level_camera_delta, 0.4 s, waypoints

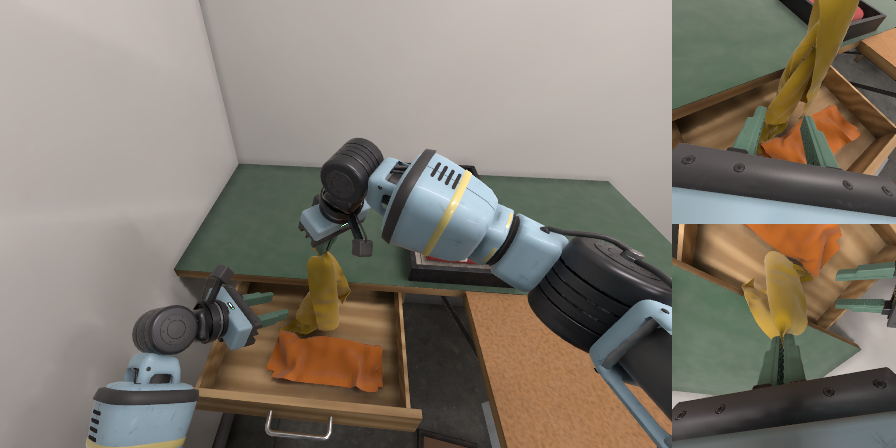R -24 429 413, -23 95 21, -78 -4 -63, 3. L -125 541 352, 62 55 56, 66 0 -75, 43. Base. Head 5 42. Camera 1411, 0 67 74, 100 0 0

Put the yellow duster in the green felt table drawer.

R500501500500500500497 L520525500500511501496 B500500500 E500499
